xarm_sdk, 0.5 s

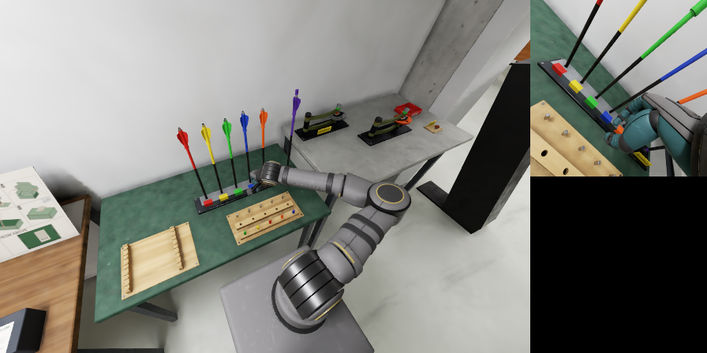R 479 -59 168, 0 0 -100, 100 0 0, 8, tips 13 24 103, 13 53 104, 5 36 61. Base. Camera 9 125 826, 59 -28 -76, -43 -90 0
arm.set_servo_cartesian([479.1, -58.8, 167.7, -180.0, -0.2, 90.3])
arm.set_gripper_position(80)
arm.move_thumb(13.2, 24.5, 103.5)
arm.move_index(13.2, 53.0, 104.4)
arm.move_middle(5.0, 36.4, 60.8)
base.move(0.0, 0.0, 0.0)

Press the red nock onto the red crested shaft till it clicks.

arm.set_servo_cartesian([395.3, -76.9, 63.0, -180.0, -0.2, 90.3])
arm.set_gripper_position(56)
arm.move_thumb(13.1, 25.9, 103.5)
arm.move_index(13.2, 52.7, 104.6)
arm.move_middle(5.0, 36.3, 61.0)
base.move(-0.1, 0.0, 0.0)
